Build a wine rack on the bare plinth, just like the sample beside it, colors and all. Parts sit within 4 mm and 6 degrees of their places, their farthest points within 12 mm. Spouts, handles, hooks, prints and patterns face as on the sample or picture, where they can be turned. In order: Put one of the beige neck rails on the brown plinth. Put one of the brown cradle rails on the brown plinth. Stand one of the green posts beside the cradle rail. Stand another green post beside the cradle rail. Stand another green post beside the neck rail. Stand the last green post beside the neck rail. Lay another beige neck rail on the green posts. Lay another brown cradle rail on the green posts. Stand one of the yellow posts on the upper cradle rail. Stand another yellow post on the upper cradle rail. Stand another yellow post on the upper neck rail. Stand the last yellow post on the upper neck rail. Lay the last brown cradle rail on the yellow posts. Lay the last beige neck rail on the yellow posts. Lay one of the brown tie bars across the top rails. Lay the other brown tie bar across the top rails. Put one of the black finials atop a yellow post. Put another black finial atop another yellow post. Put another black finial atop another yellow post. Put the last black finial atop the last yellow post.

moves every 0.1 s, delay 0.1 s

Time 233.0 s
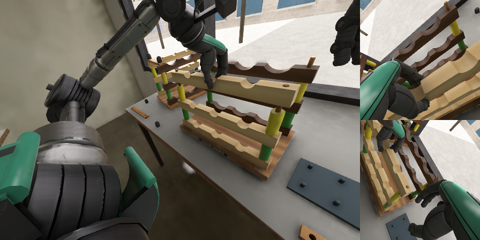C537 R552521288501600500521500598041t514519625i524575625m506574625r490540566l479539560e587489190 L522542344498600500425499434024t514474625i524435626m505434626r490457556l478459551e425527330 E550528

Lt501501500i500498500m500498500
Lt501505500i500495500m500495500r500501501l500501501
Lt501507500i500493500m500493500r500501502
Lt500505500m501495500r500502506l501502505
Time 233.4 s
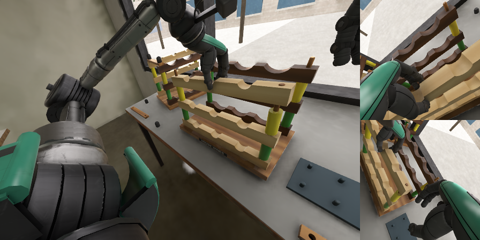C537 R552521288500600500521500598041t514519625i524575625m506574625r490540566l479539560e587489190 L522542344498600500425499434030t515476625i524431626m505431626r490457556l478459551e425527330 E550528

Lr500501504l501501504
Lr500503504
Lr500502503l500500502
Lr500501503
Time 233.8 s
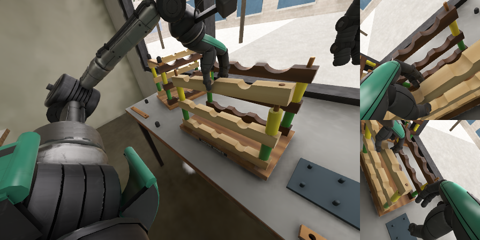C537 R552521288500600500521500598041t514519625i524575625m506574625r490540566l479539560e587489190 L522542344498600500425499434040t515481625i524426626m506426626r490460562l478460555e425527330 E550528

Lt500499500r500500502l500500502
Lr500500502
Lr500499502l500500502
hold
L502496497
L505492494l501500501
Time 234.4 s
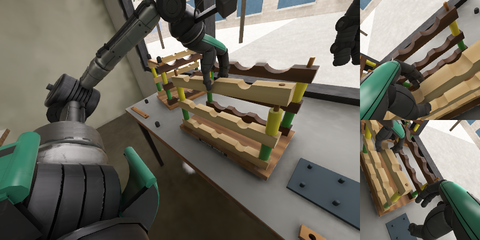C537 R552521288500600500521500598041t514519625i524575625m506574625r490540566l479539560e587489190 L522542344498600500425499434040t515480625i524426626m506426626r490460566l478461559e425527330 E550528

L510484488e510486503
L515479483e517479504
L523477479e522475505
L530481478e529473505
